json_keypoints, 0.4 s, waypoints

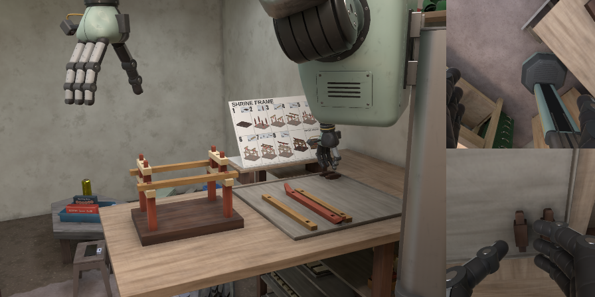R 286 -758 71, -8 -12 -99, 77 -64 1, 28, tips 0 -23 145, 23 23 147, 0 22 147, -23 22 147. L 429 315 486, 0 0 -100, 0 -100 0, 126, tips 0 76 145, 23 -74 147, 0 -74 147, -23 -74 147. Base. Camera -117 880 559, 47 -85 -24, -88 -48 -3
{"right": {"points": [295.8, -743.6, 189.8, 267.7, -742.5, 70.7, 304.4, -772.7, 71.3], "thumb": [0.0, -23.2, 144.6], "index": [23.0, 22.5, 146.7], "middle": [0.0, 22.0, 146.8], "ring": [-23.0, 22.4, 146.8]}, "left": {"points": [428.7, 314.8, 605.9, 428.5, 241.8, 485.9, 428.5, 387.9, 485.9], "thumb": [0.0, 75.7, 144.9], "index": [23.0, -74.1, 146.5], "middle": [0.0, -74.1, 146.5], "ring": [-23.0, -74.1, 146.5]}, "base": [0.0, 0.0, 0.000]}

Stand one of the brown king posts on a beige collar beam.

{"right": {"points": [296.4, -744.4, 147.1, 266.8, -742.5, 28.4, 303.6, -772.8, 28.3], "thumb": [0.0, -23.7, 144.7], "index": [23.0, 21.9, 146.4], "middle": [0.0, 22.4, 146.5], "ring": [-23.0, 21.7, 146.5]}, "left": {"points": [429.1, 314.6, 605.7, 428.8, 241.6, 485.7, 428.8, 387.7, 485.7]}, "base": [-0.1, 0.1, 0.000]}
